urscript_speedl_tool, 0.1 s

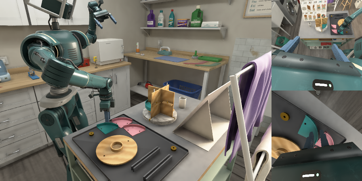R -161 481 778, 0 100 -1, 3 1 100, 22. L -199 -6 1271, 59 63 -51, -77 26 -58, 110. Base. Camera 532, 0 37 93, 100 1 0

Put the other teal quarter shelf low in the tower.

speedl(in_tool([-0.005, -0.001, 0.031, -0.04, -0.01, -0.01]), a=5) # right
rq_move(204) # right
speedl(in_tool([0.000, 0.000, 0.000, 0.00, 0.00, 0.00]), a=5) # left
rq_move(0) # left
set_base([0.000, 0.000, 0.00])
